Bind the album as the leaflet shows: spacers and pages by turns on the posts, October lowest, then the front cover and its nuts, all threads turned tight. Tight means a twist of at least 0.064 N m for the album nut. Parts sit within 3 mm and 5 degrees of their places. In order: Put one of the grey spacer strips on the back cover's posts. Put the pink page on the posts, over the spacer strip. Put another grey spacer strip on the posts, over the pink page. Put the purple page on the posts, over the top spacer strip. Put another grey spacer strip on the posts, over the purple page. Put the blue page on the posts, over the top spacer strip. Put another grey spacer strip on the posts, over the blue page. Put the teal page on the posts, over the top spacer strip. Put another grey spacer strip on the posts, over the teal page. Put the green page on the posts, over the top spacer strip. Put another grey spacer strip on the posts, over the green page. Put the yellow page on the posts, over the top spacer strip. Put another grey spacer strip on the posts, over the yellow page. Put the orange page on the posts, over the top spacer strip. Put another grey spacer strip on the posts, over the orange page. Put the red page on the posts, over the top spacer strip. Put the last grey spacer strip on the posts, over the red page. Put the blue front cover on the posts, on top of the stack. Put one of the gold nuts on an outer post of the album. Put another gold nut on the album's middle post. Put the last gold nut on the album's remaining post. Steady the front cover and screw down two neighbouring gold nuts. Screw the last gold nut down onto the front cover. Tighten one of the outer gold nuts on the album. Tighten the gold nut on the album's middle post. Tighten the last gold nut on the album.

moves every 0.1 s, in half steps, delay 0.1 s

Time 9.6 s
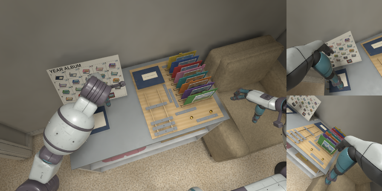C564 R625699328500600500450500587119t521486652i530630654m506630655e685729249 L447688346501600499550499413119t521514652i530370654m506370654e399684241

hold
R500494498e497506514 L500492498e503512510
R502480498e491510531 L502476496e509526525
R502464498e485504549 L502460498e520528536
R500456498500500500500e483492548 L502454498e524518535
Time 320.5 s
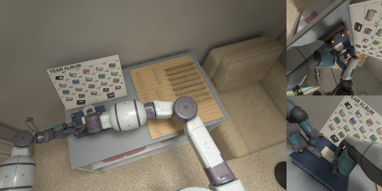C564 R421756337498600502455498589008t524538629i527580631m509554584e548699327 L405734317594483530485401493000t544404617i538366650m508450580e372712186

L434508489i502498500e499496504
L431506485i505498499e499498502
L452506480i505499499e499498491
L485506471e499498474
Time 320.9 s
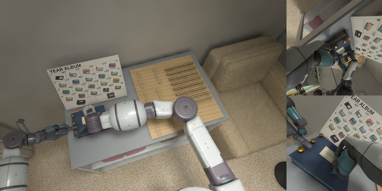C564 R421756337498600502455498589008t524538629i527580631m509554584e548699327 L392734314593482531484402494000t544404617i539364650m508450580e372711187

L510506478e500500472
L522506497e500496483
L530506511
Rm500500501 L533506514i496501501
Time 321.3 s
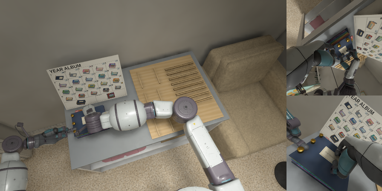C564 R421756337498600502455498589008t524538629i527580631m509554584e548699327 L395734311593483531484402493000t544404617i544363649m508450580e372711182

L533508514
L534508512i495502501
L534508512
L534508512i493502501
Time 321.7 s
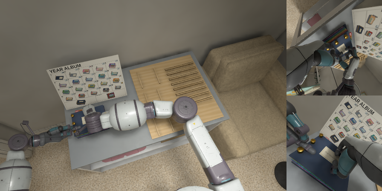C564 R421756337498600502455498589008t524538629i527580631m509554585e548700327 L401734313594483531485401492000t544404617i545363649m508450580e372711182

L523506519
L507506532i492501501
L484506526i492502501
L453506506i496501501
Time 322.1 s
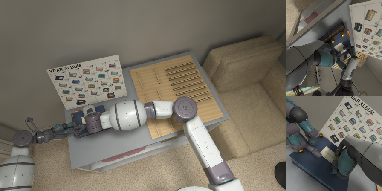C564 R421756337498600502455497589008t524538629i527580631m509554585e548700327 L404734317594483530484401493000t544404617i538365650m508450580e372711186

L433506491i502499500
L431508485i505499499
L454508481i504499499
L487508472
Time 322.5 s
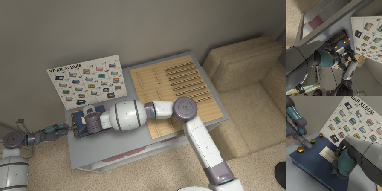C564 R421756337498600502455497589008t524538629i527580631m509554585e548700327 L392734314593482531484402494000t544404617i539365650m508450580e372712187

L510506478
L521506495
L528506510
L533506514i496501501e500496506
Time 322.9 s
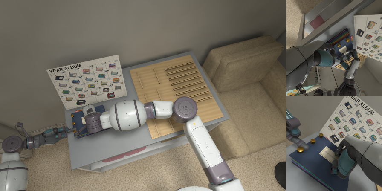C564 R421756337498600502455498589008t524538629i527580631m509554585e548700327 L395734311593483531484402493000t544404617i544364649m508450580e372712182

L535508515e500494506
L534506512i495501501
L534506512
L536508513i494502501
